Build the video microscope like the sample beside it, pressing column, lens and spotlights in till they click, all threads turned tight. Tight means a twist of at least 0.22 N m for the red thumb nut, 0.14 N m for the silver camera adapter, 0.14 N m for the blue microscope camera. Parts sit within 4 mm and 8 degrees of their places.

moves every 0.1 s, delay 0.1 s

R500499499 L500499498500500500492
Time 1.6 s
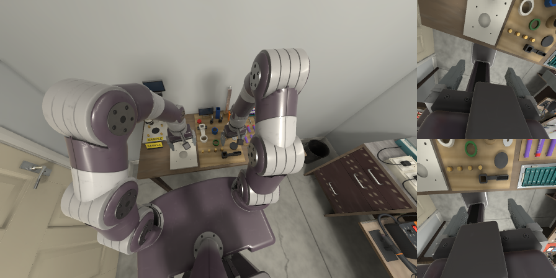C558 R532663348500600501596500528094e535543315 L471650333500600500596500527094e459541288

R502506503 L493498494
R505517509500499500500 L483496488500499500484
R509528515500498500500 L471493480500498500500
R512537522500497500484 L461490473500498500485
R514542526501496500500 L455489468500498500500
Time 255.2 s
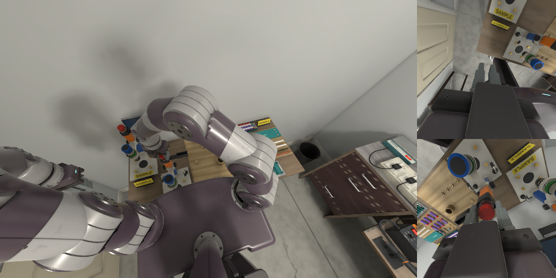C558 R445656321499600501400499507041e494553299 L393631279500600500591500541013e442530255

R501499500500452500500
R501499500500473500500
hold
hold
R502500500500500500460
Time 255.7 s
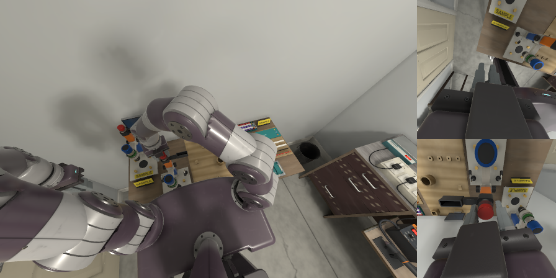C558 R445656322499600501412500453041e494554299 L393631279500600500591500541013e442530255

hold
hold
hold
R499499498500509501500
R500499498500530501500
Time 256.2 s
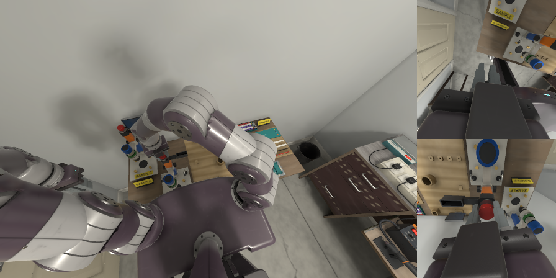C558 R445656322500600501411500454032e493554299 L393631279500600500591500541013e441530255

R500499499500548501500
R500499499500556501500
R500499499500557501500
R500499499500557501500
R501499499500557501500
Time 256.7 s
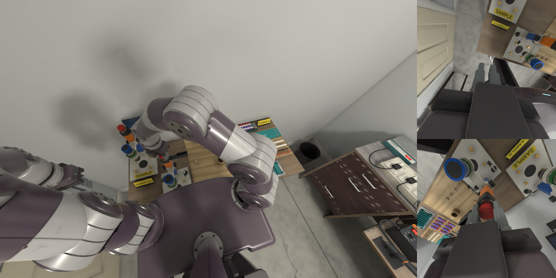C558 R445656322499600500408499540032e494553299 L393631279500600500591500541013e442530255

R501499498500556501500
R501499498500556500500
R501499498500556500500
R502499498501557501500
R502499497501557500500
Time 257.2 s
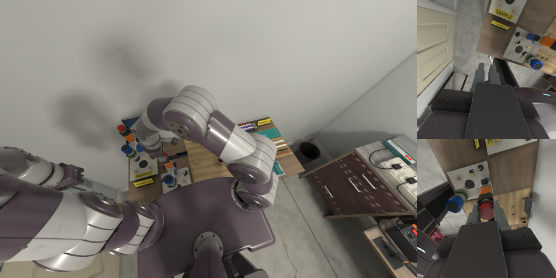C558 R445657322499600500487500599032e494554299 L393631279500600500591500541013e442530254

R502499497500557500500
R502499497500556500500
R502499497500556500500
R502499496500556500500
R501499496500557500500
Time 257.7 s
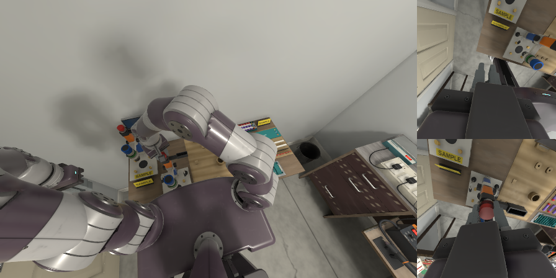C558 R445657322499600500578501563032e494553298 L393631279500600500591500541013e442530254

R501499496500557500500
R501499496500557500500
R501499495500556500500
R500499495500556500500
R500499495500556500500
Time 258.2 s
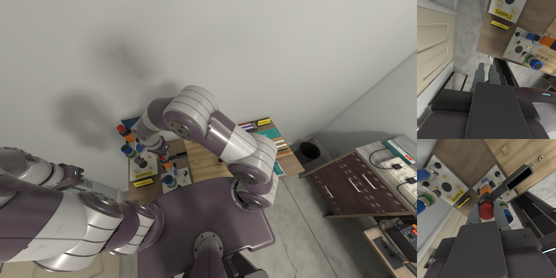C558 R445657322499600501594501465032e494553298 L393631279500600500591500541013e441530254

R500499496500557501500
R499499496500557501500
R499499496500556501500
R499499496500556501500
R499499497500548501500
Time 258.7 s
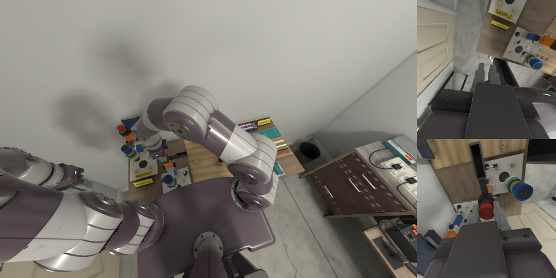C558 R446657322499600501519501402032e493553298 L393631279500600500591500541013e441530254

R499499497500527501500
hold
hold
R501499499500500500500
hold
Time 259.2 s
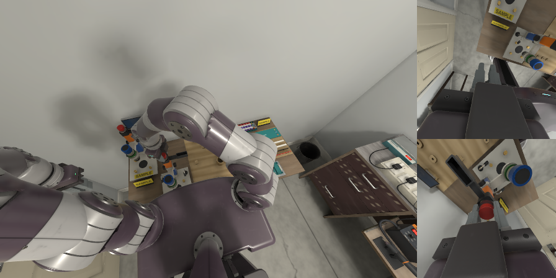C558 R446657322500600501484501401032e493554299 L393631279500600500591500541013e441530254

hold
hold
R501499499500500500500
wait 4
R501499499500500500510
R501499499500500500509
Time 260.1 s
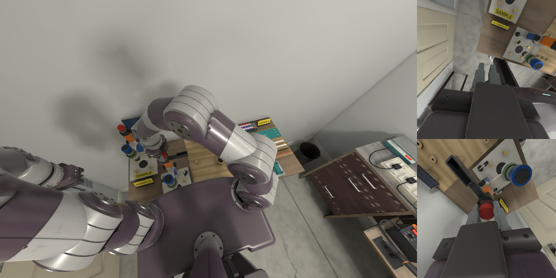C558 R446657322500600501484501401032e494554299 L393631279500600500591500541013e441530255

hold
hold
R501500500500489501500
R500500499500467501500
R500499498500451500500
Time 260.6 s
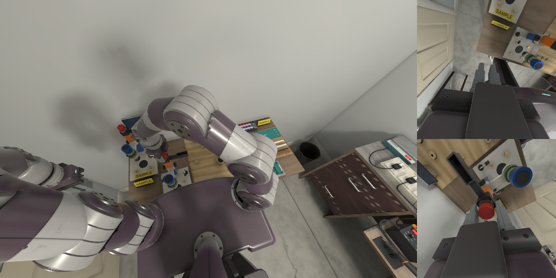C558 R446657322499600501495501400041e494554299 L393631279500600500591500541013e442530255

R500499498500444500500
R500499499500443500500
R501499500500444500500
R502499500500444500500
R502500500500444500500
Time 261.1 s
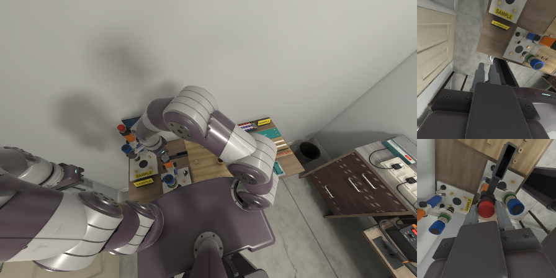C558 R445657322499600501582501443041e494554299 L393631279500600500591500541013e442530255

R501500499500443500500
R501499499500443500500
R501499499500444500500
R502499500500444500500
R502499500500444500500
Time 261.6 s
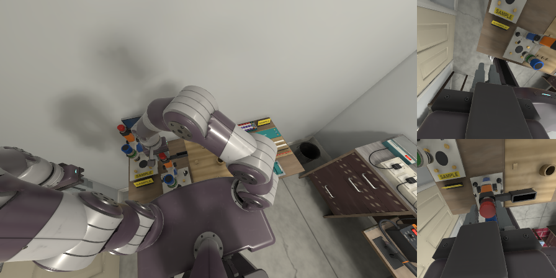C558 R445657321499600500591501541041e494554299 L393631279500600500591500541013e442530255

R501499500500444500500
R501500500501443500500
R501500500501443500500
R501499499500444499500
R501499499500444499500
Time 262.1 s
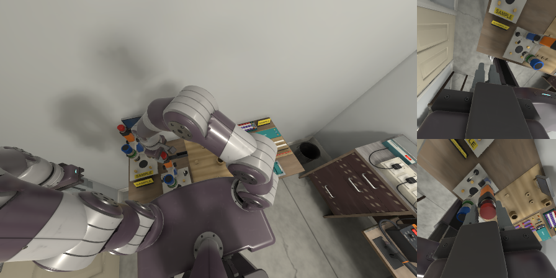C558 R445657322499600501512500599041e494554299 L393631279500600500591500541013e442530255

R502499499500443500500
R502499500500443500500
R501499500500444500500
R501500500500444500500
R501500499500444500500
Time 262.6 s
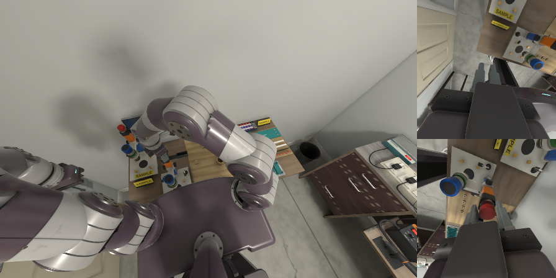C558 R445657322499600500421499561041e494554299 L393631279500600500591500541013e442530255

R502499499500444500500
R502499500500444500500
R501499500500443501500
R501499500500454501500
R501499500500475500500
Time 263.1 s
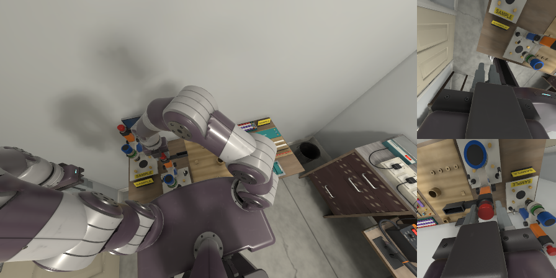C558 R445657322499600500406499465041e494554299 L393631279500600500591500541013e442530255

hold
R501500499
R502500499500501500460
hold
hold
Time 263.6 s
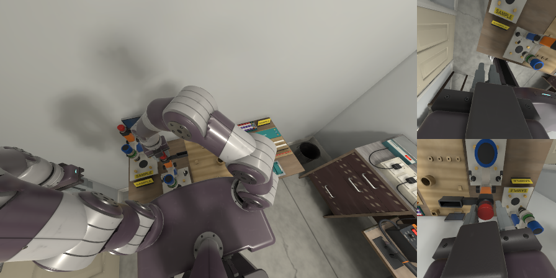C558 R446657322500600500411500454033e494554299 L393631279500600500591500541013e442530255

hold
R499499499501510501500
R499499499501532501500
R499499499500549501500
R500499499500556501500
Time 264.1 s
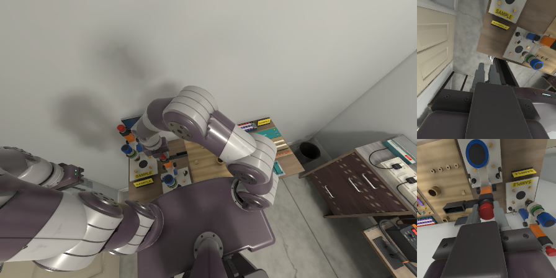C558 R445657322499600501402499481032e493554299 L393631279500600500591500541013e441530255

R500499499500557501500
R500499499500557501500
R501499499500557501500
R501499499500557501500
R501499499500557500500
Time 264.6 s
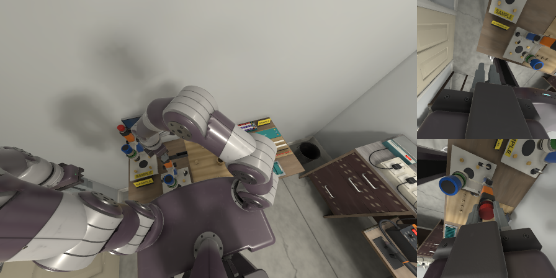C558 R445657322499600500433499574032e494554299 L393631279500600500591500541013e442530255

R501499498500557500500
R502499498500557501500
R502499498500557501500
R502499497500557500500
R502499497500557500500
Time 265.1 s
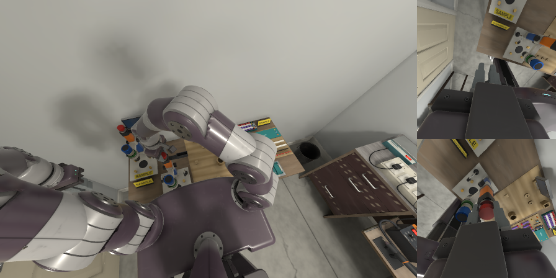C558 R445657322499600500529500596032e494554299 L393631279500600500591500541013e442530254

R502499496500557500500
R502499496500557500500
R501499496500557500500
R501499496500557500500
R501499495500557500500
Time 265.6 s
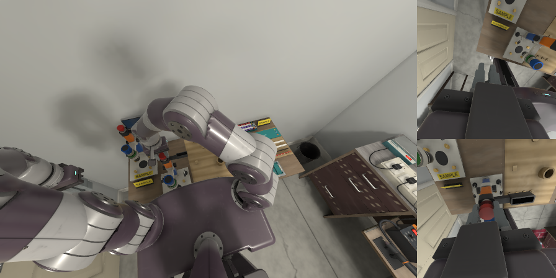C558 R445657322499600501597501524032e494554298 L393631279500600500591500541013e442530254

R501499495500557500500
R500499495500557500500
R500499495500557500500
R499499495500556501500
R499499496500557501500
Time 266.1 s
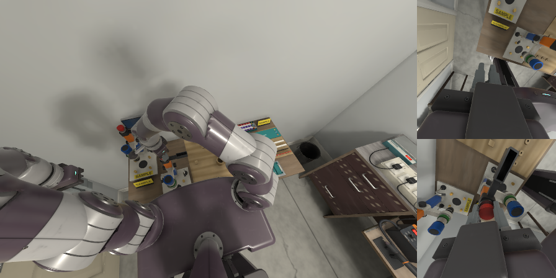C558 R445657322499600501570501429032e493554298 L393631279500600500591500541013e441530254

R499499496500557501500
R498499496500557501500
R498499497500546501500
R498499497500525501500
hold
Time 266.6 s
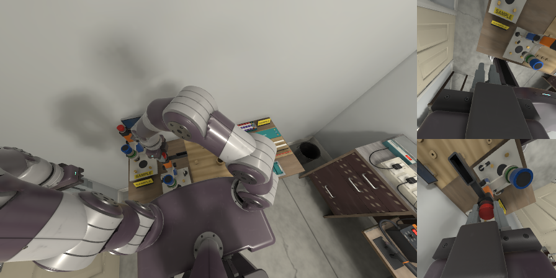C558 R445657322500600501487501401032e493554299 L393631279500600500591500541013e441530254

hold
R500499499500500500500
hold
hold
hold
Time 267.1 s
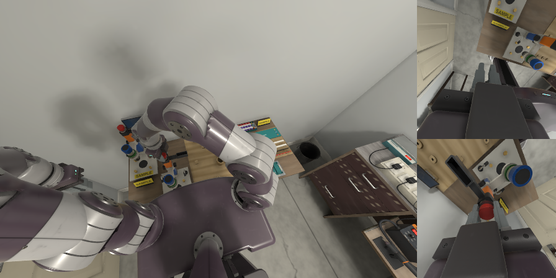C558 R446657322500600500484500401032e493554299 L393631279500600500591500541013e441530255

R501499499
hold
hold
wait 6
R501499499500500500510
R501499499500500500509
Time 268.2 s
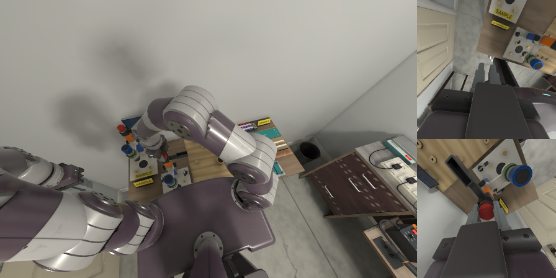C558 R446657322500600500484500401032e494554299 L393631279500600500591500541013e441530255

hold
hold
R502499500500491501500
R500499499500470501500
R499499498500452501500
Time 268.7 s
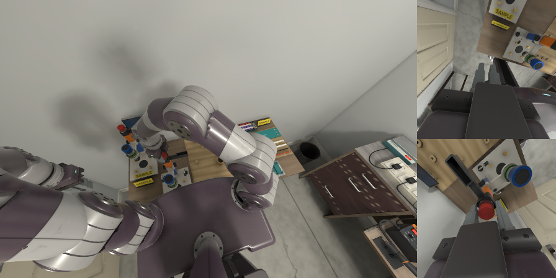C558 R446657322500600500489500401041e494554299 L393631279500600500591500541013e442530255

R499499498500445500500
R500499499500444500500
R501500500500444500500
R502500500500444500500
R502499500500443500500
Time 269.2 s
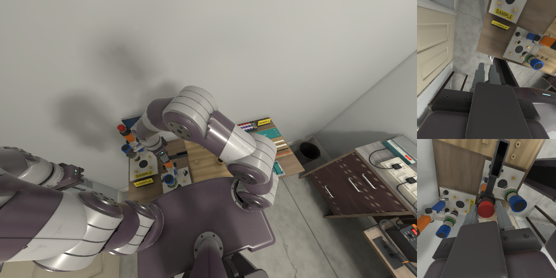C558 R445657322499600500574501433041e494554299 L393631279500600500591500541013e442530255

R502499499500443500500
R501499499500444500500
R501499499500444500500
R501499500500444500500
R501500500500444500500
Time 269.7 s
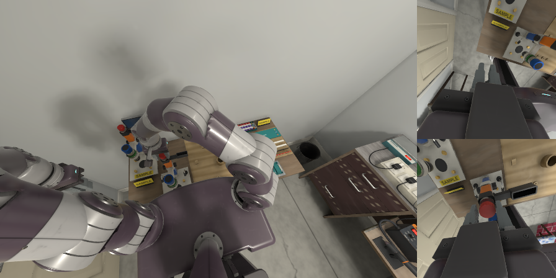C558 R445657321499600500596501529041e494554299 L393631279500600500591500541013e442530255

R501500500500443500500
R502499500500443500500
R502499500500444500500
R501499499501444500500
R501499499501444500500
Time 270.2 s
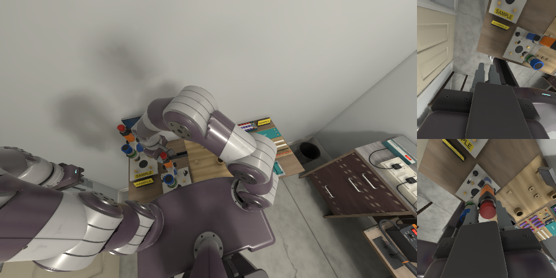C558 R445657322499600500524500597041e494554299 L393631279500600500591500541013e442530255

R501499499500444500500
R502499500500443500500
R502500500500443500500
R501500500500444500500
R501499500500444500500
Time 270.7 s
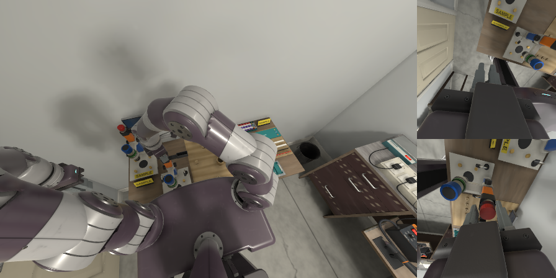C558 R445657322499600500429499571041e494554299 L393631279500600500591500541013e442530255

R501499500501443500500
R501499499501443500500
R502499499500444500500
R502499500500453500500
R501500500500473500500
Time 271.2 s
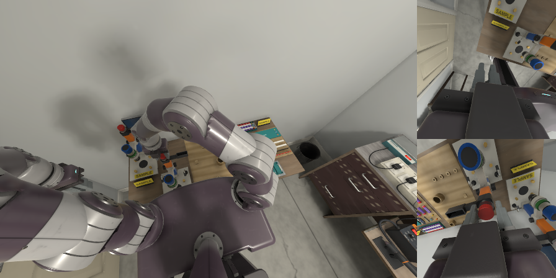C558 R445657322499600501403499476041e494554299 L393631279500600500591500541013e442530255

hold
hold
R502499500500501500460
hold
hold
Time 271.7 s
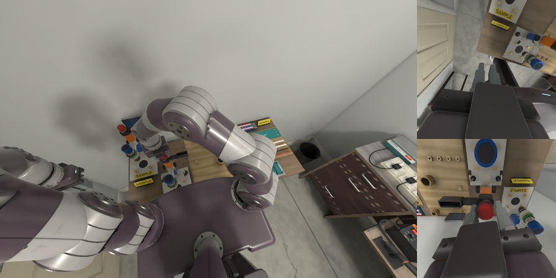C558 R445657322499600500411500454040e494554299 L393631279500600500591500541013e442530255

hold
R499499499500508501500
R499499499500529501500
R500499499500548501500
R500499499500556501500
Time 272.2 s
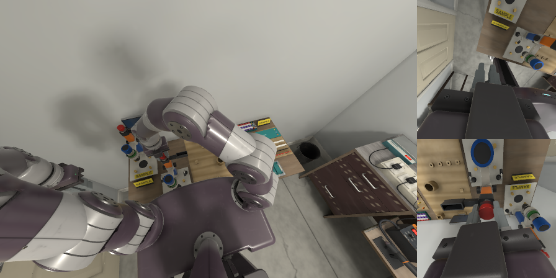C558 R445657322500600500405500470032e493554299 L393631279500600500591500541013e441530255

R500499499500557501500
R500499499500557501500
R501499499501557501500
R501499499501556501500
R501499498500556501500
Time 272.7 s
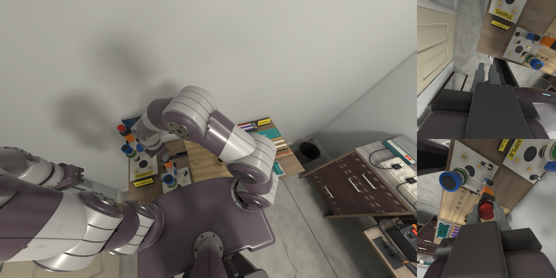C558 R445657322499600500425499566032e493554299 L393631279500600500591500541013e442530255

R501499498500557501500
R502499498501557501500
R502499498501556500500
R502499497500556500500
R502499497500557500500
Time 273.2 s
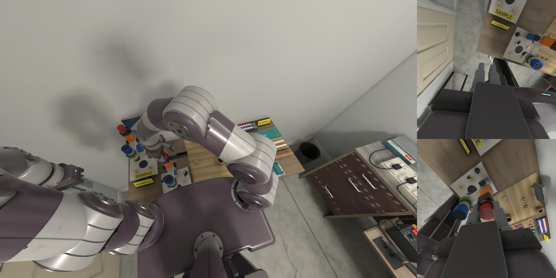C558 R445657322499600500518500598032e494554299 L393631279500600500591500541013e442530254

R502499497500557500500
R502499496500556500500
R501499496500556500500
R501499496500557500500
R501499496500557500500
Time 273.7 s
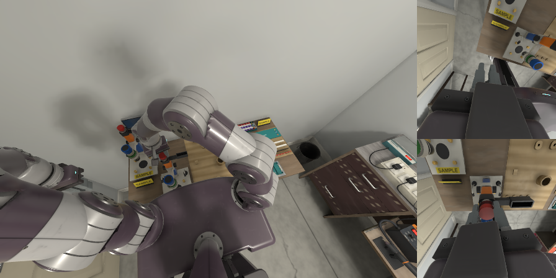C558 R445657322499600500593501536032e493554298 L393631279500600500591500541013e442530254

R501499496500557500500
R500499495500556500500
R500499495500556500500
R500499496500556500500
R499499496500557501500
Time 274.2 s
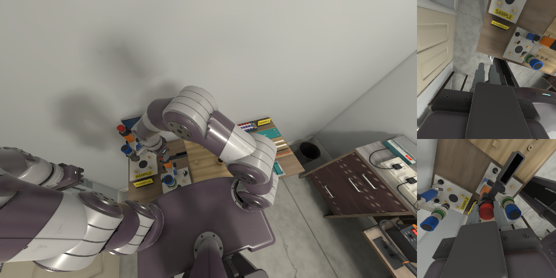C558 R445657322499600501578501438032e493554298 L393631279500600500591500541013e441530254

R499499496500557501500
R499499496500556501500
R499499497500548501500
R498499497500527501500
hold
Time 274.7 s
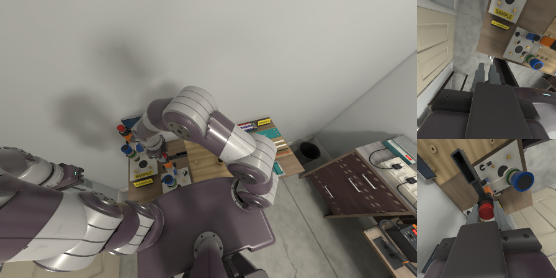C558 R446657322500600501491501400032e493554299 L393631279500600500591500541013e441530254

hold
hold
R500499499500500500500
hold
hold
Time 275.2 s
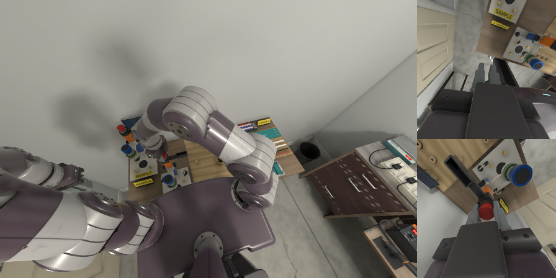C558 R446657322500600501483500401032e493554299 L393631279500600500591500541013e441530255

hold
R500499498500499500510
R500499498500499500509
hold
hold
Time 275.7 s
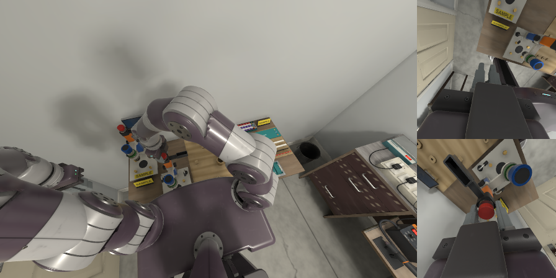C558 R446657322500600500484500401041e493554299 L393631279500600500591500541013e441530255

R501500500500495501500
R501499500500475501500
R501499499500455500500
R501499499500445500500
R501499499500443500500
